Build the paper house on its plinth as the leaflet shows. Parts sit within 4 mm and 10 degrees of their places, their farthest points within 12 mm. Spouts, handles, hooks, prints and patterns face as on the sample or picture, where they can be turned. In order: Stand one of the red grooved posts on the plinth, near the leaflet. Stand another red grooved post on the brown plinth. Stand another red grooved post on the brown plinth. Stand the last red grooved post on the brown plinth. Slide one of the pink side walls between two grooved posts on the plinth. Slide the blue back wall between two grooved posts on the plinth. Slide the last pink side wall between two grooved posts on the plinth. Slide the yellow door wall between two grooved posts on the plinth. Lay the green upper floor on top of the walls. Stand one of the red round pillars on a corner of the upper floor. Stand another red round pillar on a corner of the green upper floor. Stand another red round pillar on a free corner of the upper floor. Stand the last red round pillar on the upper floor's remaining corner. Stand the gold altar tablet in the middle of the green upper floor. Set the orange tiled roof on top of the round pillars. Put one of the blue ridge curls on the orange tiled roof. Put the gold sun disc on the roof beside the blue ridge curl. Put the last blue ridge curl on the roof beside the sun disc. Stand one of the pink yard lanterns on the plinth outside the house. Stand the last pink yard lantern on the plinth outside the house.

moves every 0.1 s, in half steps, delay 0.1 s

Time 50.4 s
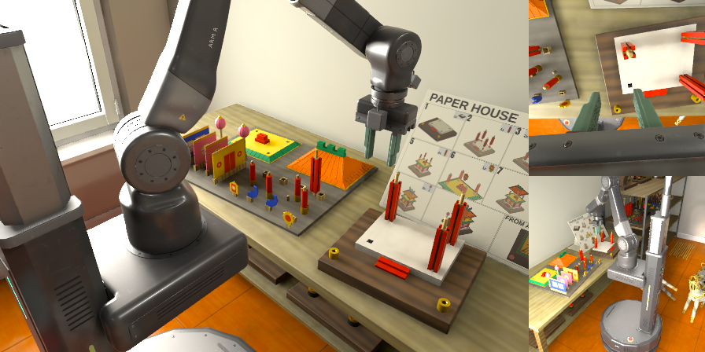C531 R557609447500600500573500431042e492487434

R441506593500504500500
R443508591503504500500
R442512590503504500500
R442518590501506502500
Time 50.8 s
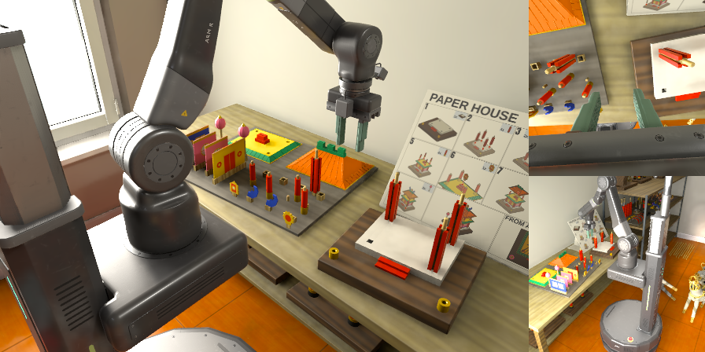C531 R545611467500600500570500429042e486487441

R444522589500506500500
R449530582
R454536569501502502500
R470534544503502500500
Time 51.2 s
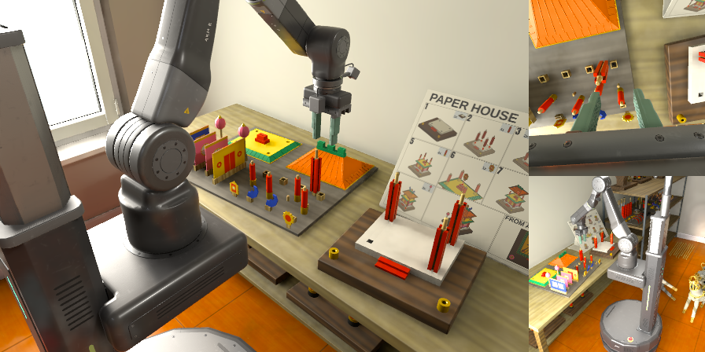C531 R534617485500600499568499427042e482488451

R485528521
R496516505
hold
R499498498
